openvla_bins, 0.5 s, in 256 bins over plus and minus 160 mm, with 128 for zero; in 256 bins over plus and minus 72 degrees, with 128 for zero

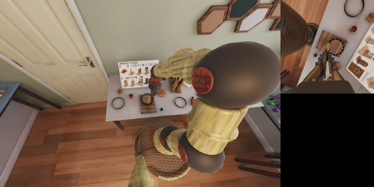R 108 6 804, 1 51 86, -52 -73 44, 6. Base. Camera 941, 0 -50 -87

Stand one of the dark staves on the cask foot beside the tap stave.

127 132 134 127 129 128 0 128 128 128
